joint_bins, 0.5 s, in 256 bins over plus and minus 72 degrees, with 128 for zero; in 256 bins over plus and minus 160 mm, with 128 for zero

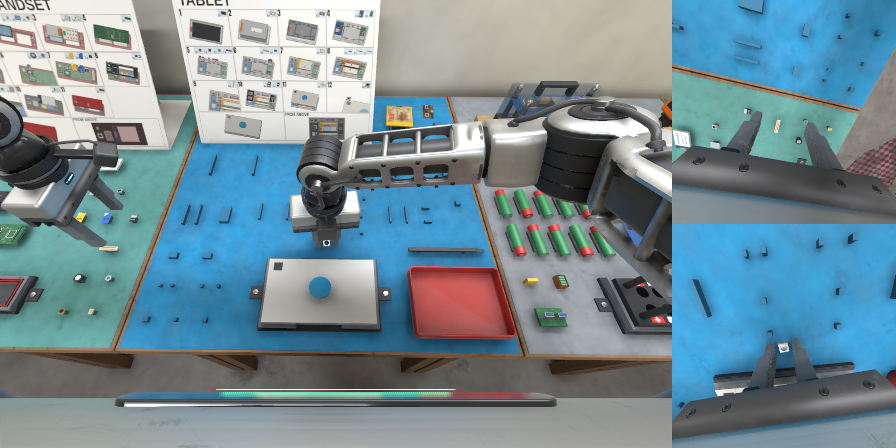R joints 69 10 -101 86 -110 75 76, 387 18 14, 0 0 -100, 10 -100 0, 23. L joints 74 79 -90 111 81 -76 122, 367 377 112, 0 0 -100, -100 1 0, 60. Torso joints 462. Base. Head 0 58. Camera 109 0 518, 53 0 -85, 0 -100 0

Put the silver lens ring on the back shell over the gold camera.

128 128 128 128 128 128 128 24 128 128 128 128 128 128 128 139 128 128 128 128 128 128
